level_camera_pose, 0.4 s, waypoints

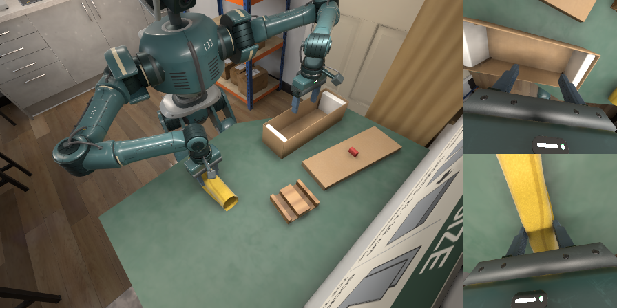R -138 657 408, 1 100 0, -78 0 -62, 50. L 211 539 620, 0 100 0, -82 0 -57, 80. Base. Camera 700, -7 79 61, 100 9 0
R466664352501600500422500438050 L553635405500600500418500443080 B500500500

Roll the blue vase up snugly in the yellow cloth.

R466664352510599507423512438048
